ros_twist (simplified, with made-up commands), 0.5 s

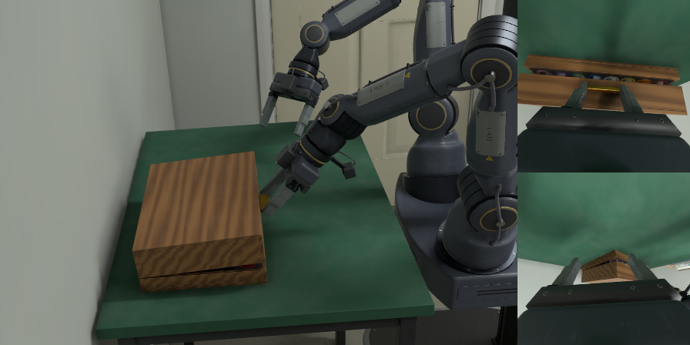R 432 -157 102, 42 48 -77, -75 66 0, 90. L 479 141 74, 67 0 -74, -1 100 0, 60. Base. Camera 508 1302 734, -1 -89 -46, -100 4 -6

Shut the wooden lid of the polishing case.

right_twist: {linear: {x: 0.000, y: 0.000, z: 0.000}, angular: {x: 0.00, y: 0.00, z: 0.00}}
right_gripper: {position: 0.090}
left_twist: {linear: {x: -0.005, y: 0.000, z: -0.025}, angular: {x: 0.00, y: 0.00, z: 0.00}}
left_gripper: {position: 0.055}
cmd_vel: {linear: {x: 0.000, y: 0.000}, angular: {z: 0.000}}
